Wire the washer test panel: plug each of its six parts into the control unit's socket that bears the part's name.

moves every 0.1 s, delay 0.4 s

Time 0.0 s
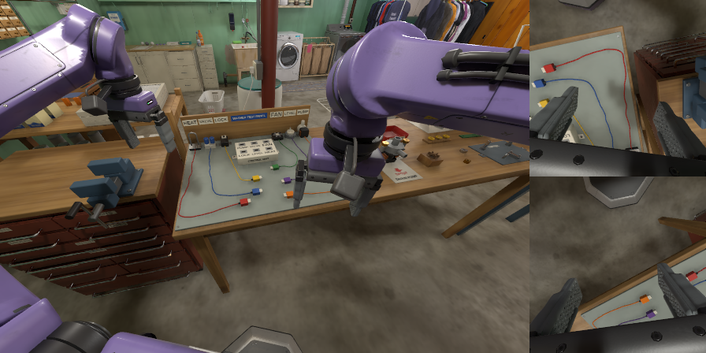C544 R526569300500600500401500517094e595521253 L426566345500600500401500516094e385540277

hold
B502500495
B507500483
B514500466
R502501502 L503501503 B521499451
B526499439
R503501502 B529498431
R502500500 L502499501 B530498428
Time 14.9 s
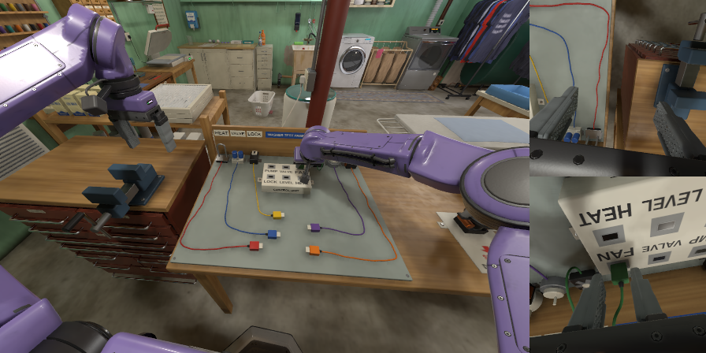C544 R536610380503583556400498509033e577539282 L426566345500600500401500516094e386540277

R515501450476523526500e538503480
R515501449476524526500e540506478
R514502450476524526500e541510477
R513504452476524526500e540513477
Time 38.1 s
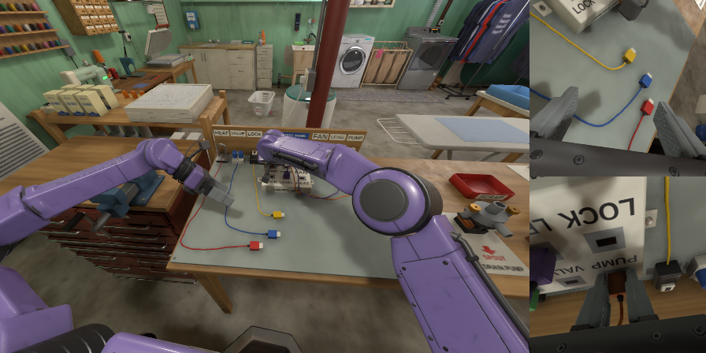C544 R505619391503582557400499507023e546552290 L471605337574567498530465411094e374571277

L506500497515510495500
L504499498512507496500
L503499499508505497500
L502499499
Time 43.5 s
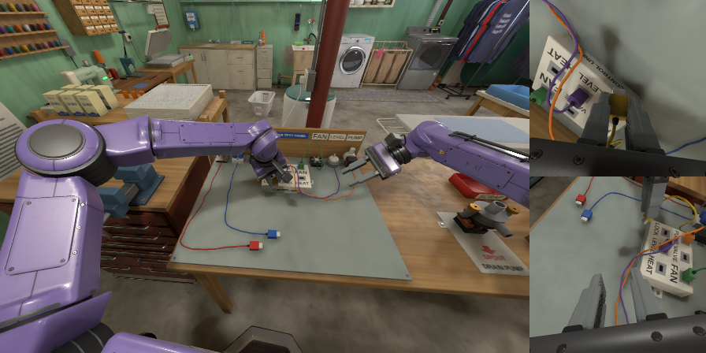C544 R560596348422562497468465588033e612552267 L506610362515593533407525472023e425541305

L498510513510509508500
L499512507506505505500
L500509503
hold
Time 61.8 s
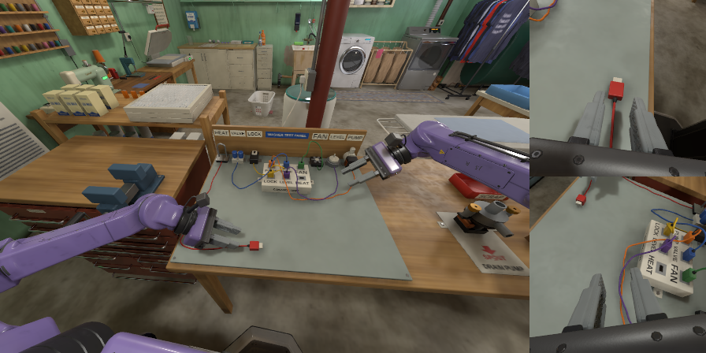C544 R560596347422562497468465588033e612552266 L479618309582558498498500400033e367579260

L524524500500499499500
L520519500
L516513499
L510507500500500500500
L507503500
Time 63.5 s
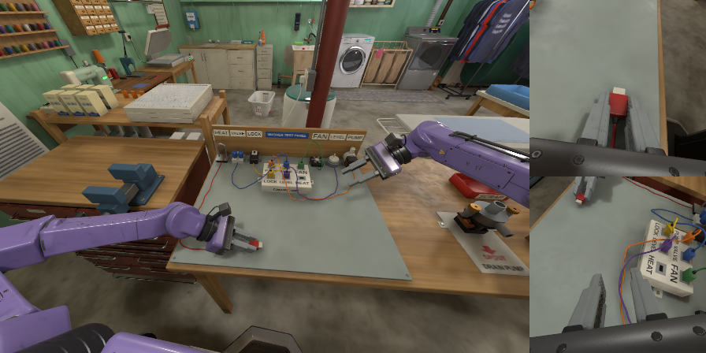C544 R560596347422562497468465588033e613552266 L490625310580560498496502400023e373572275

L535484535525524522500
L536484536525524522500e569449537
L537484536525524522500
L536483537526524523500
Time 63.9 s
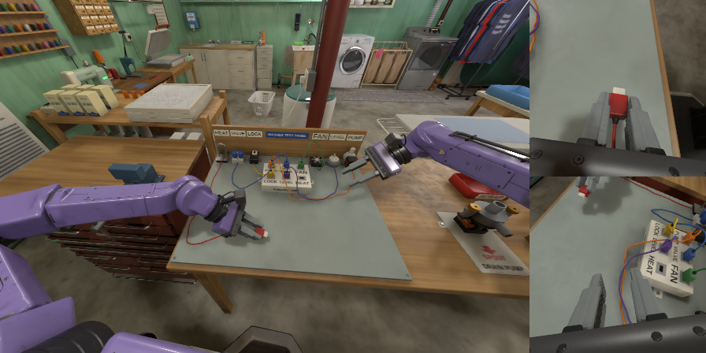C544 R560596347422562497468465588033e613552266 L497616316566575497472520406023e384558288

L536483538526525523500
L536482539526525523500
L536483540526525522500
L534483540526524522500
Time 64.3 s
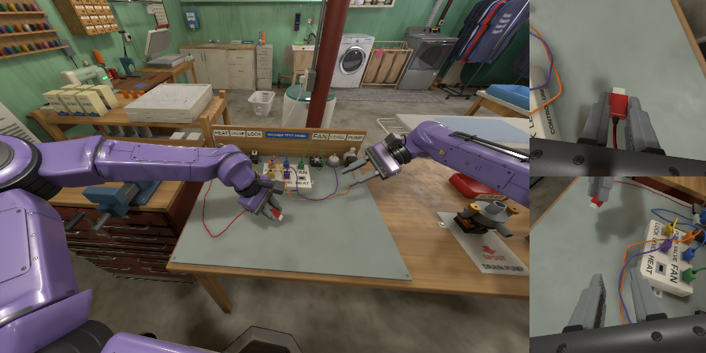C544 R560596347422562497468465588033e612552266 L509611329543590505440533427023e408542300

L531484540525524522500
L527485540524523521500
L525487547522521519500
L522490555520518517500
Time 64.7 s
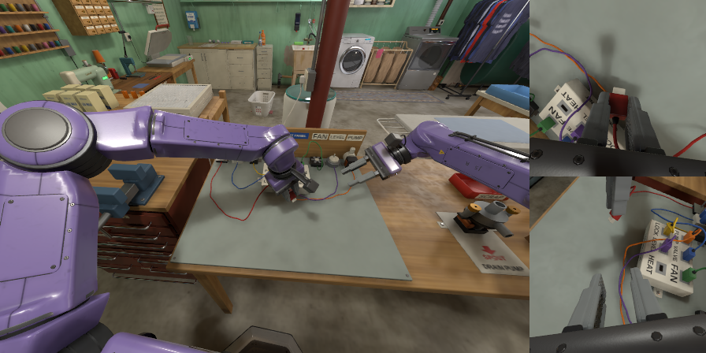C544 R560596347422562497468465588033e612552266 L522605342522595523414530460023e433534301

L517499560517516515500
L511510557516514513500
L505525541512511510500
L500536523509508507500
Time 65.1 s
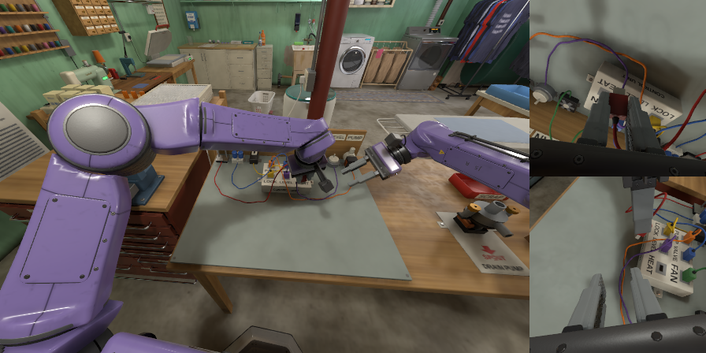C544 R560596348422562497468465588033e612552267 L531600358508590544402514490023e452533300

L498536509e507512504
L498530502
L499517500
L499509500
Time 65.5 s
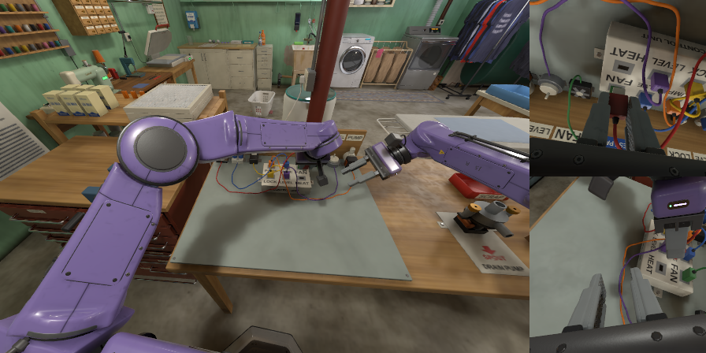C544 R560596347422562497468465588033e612552266 L534606373504583556400501505023e461541302

L499503500500500500500
hold
hold
hold
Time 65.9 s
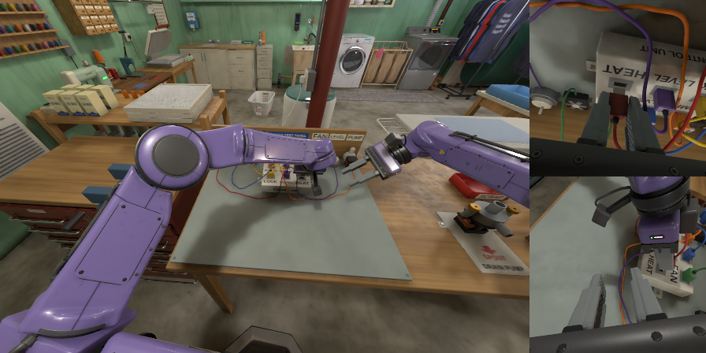C544 R560596347422562497468465588033e612552266 L534614373504582557400500507023e463543302

hold
L499502500
L499504500
L499506500
L500506500
L500507500
L500507500
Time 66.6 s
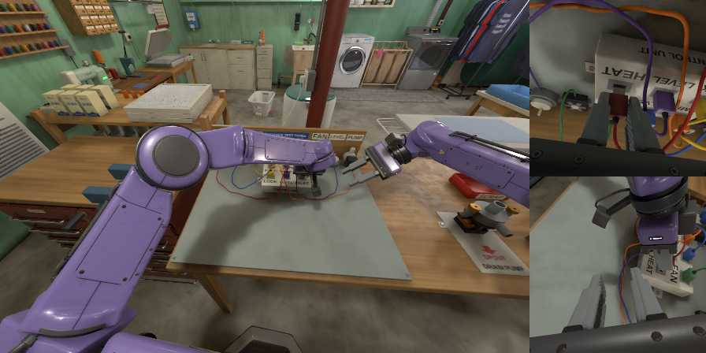C544 R560596347422562497468465588033e612552266 L534615373504582557400500507023e463543303

L500509500
L500512500
L500512500
L500513500
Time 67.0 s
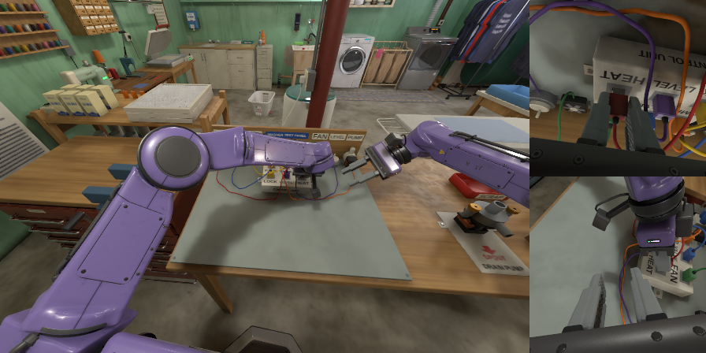C544 R560596348422562497468465588033e612552267 L534616374504581558400500507023e463544303

L500515500
L500517500
L500519500
L499521501
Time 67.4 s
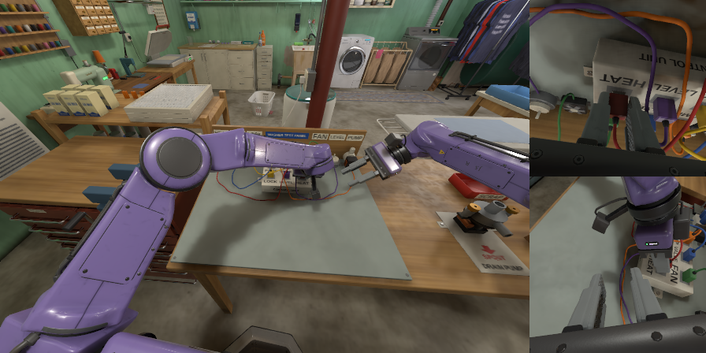C543 R560596348422562497468465588033e613552267 L534617374504581559400500507023e463544304

L499519500
L499522500
L500502503499500500500
L500503501497500501500
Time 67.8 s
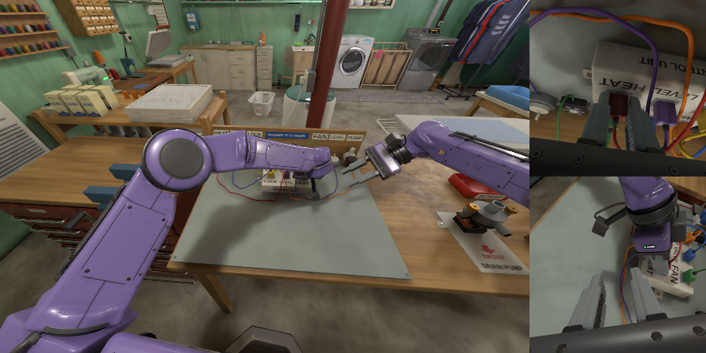C543 R560596348422562497468465588033e613552267 L534618374504580559400500507023e464545304

hold
hold
hold
hold
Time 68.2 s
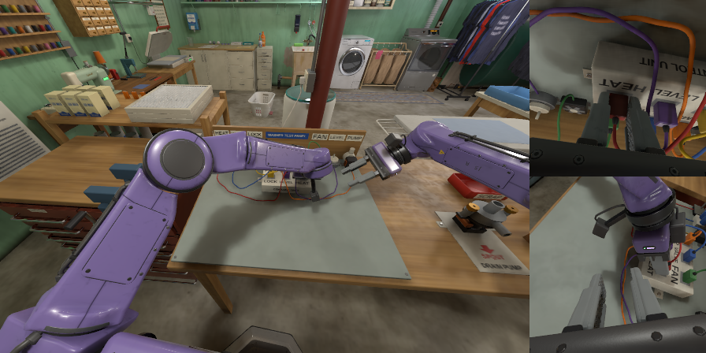C543 R560596348422562497468465588033e613552267 L534618374504580560400500507023e464544304

L499501500498500500500
L499499500
hold
hold
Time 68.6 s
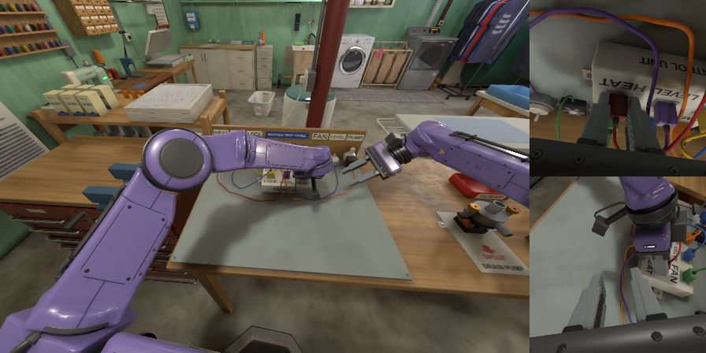C544 R560596348422562497468465588033e612552267 L534618374504581559400500507023e463545304

L499498499500500501500
hold
hold
L499500499
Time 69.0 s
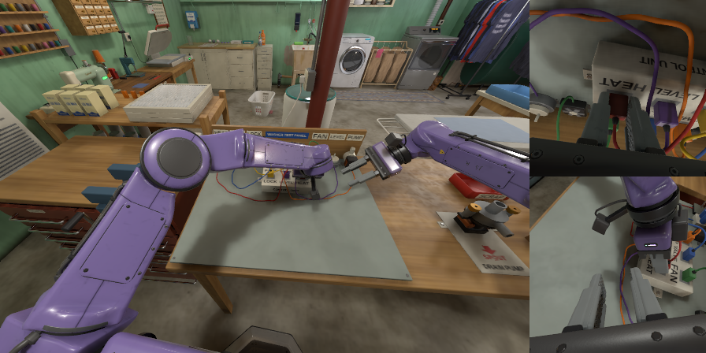C544 R560596347422562497468465588033e612552266 L534618373504582557400501507023e463545303

L499501499500500500510
hold
hold
L500501500
L500499499
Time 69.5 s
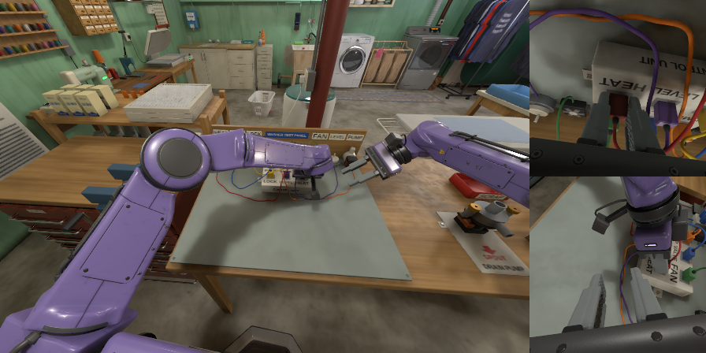C544 R560596347422562497468465588033e612552266 L534618373504582557400500507024e463545303

L500488492
L498474483
L491460471
L482454462
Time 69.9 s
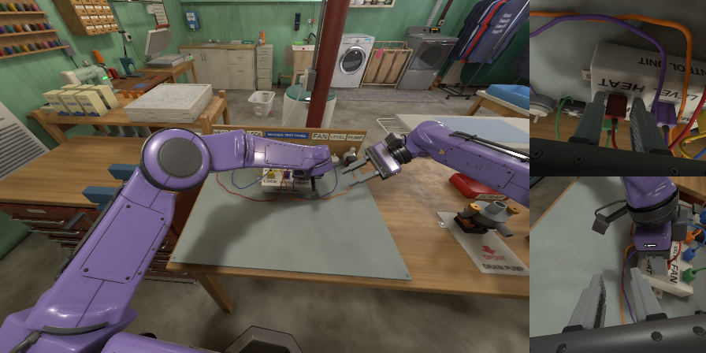C544 R560596347422562497468465588033e612552266 L534619373504582557400500507033e463545303

L470456457
L461462456
L462471462
L468479471
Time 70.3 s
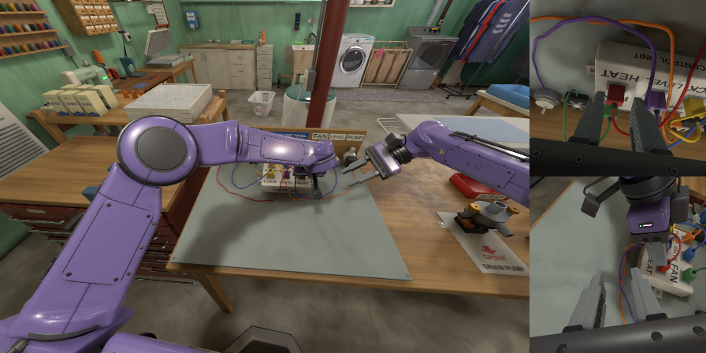C544 R560596347421562496468465588033e612552266 L531607365504582557400500507033e457535299

L481488483
L491495492
hold
hold
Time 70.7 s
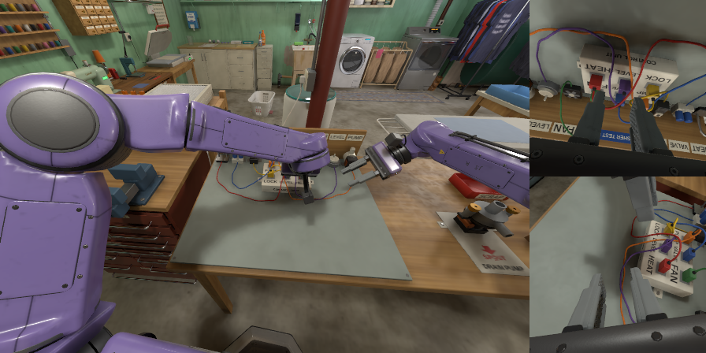C544 R560596347422562496468465588033e613552267 L520596352505582558400501507033e443523292

hold
hold
hold
hold
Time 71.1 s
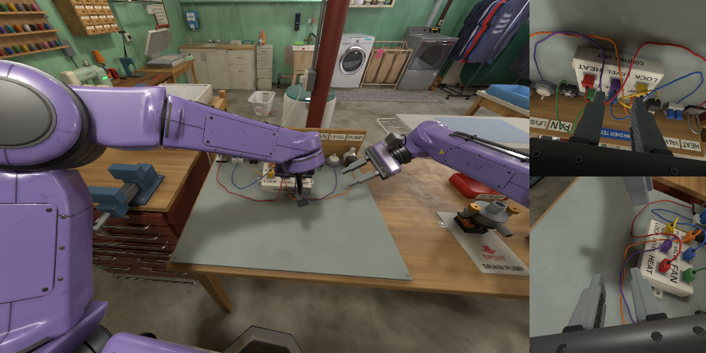C544 R560596347422562497468465588033e612552266 L517595350504582557400500507033e440522291

hold
hold
hold
hold
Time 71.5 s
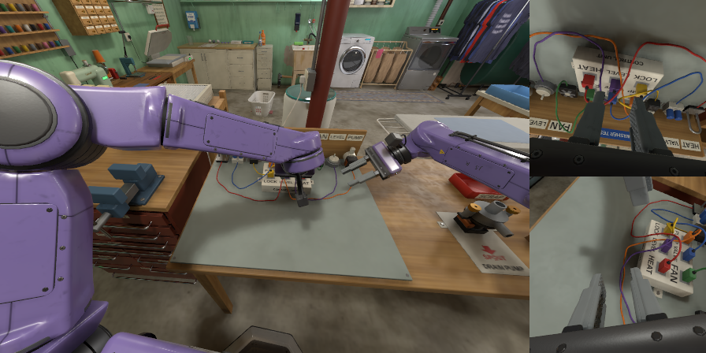C544 R560596347422562497468465588033e612552266 L517595350504582557400500507033e441522291

hold
hold
hold
hold
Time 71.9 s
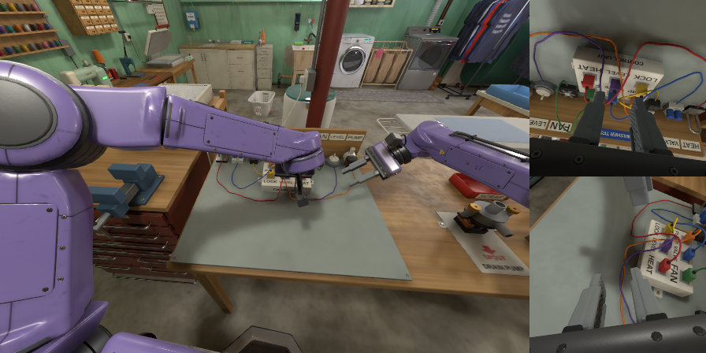C544 R560596347422562497468465588033e612552266 L517595350504582557400500507033e441522291

done
